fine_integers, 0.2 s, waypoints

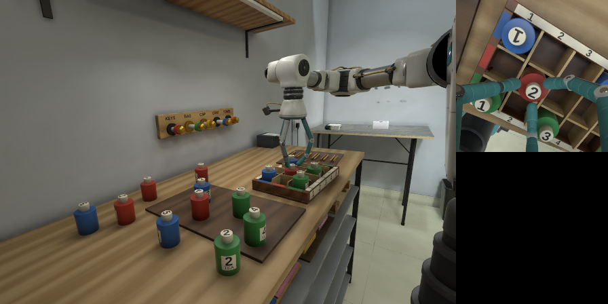R 426 -65 89, 1 0 -100, 0 -100 0, 34, tips 0 -24 199, 21 12 200, -20 12 200. Base. Camera 104 604 303, 65 -72 -23, -75 -66 -5
42596,-6546,8852,-31377,51,-164,3421,0,-2366,19922,2050,1214,19983,-1989,1159,19998,0,0,0

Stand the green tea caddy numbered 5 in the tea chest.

42762,-2144,11252,-31376,51,-162,3435,0,-2373,19918,2066,1209,19977,-2002,1158,19993,1,0,-1
